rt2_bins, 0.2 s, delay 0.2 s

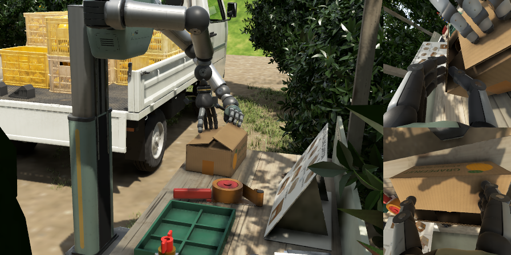R 411 46 149, 13 -17 -98, 5 99 -16, 126, tips 0 -75 145, 23 73 147, 0 73 147, -23 74 146. L 507 151 146, 27 -95 -15, -45 1 -90, 4, tips 0 12 145, 23 -9 146, 0 -10 146, -23 -10 147. Base. Camera 891 -1725 683, -28 92 -28, 95 30 3

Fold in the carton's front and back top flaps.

0 128 128 128 128 128 128 37 128 133 128 128 122 128 128 122 128 128 123 128 128 130 129 128 134 126 205 128 133 128 128 120 128 128 123 128 128 123 128 128 128 128
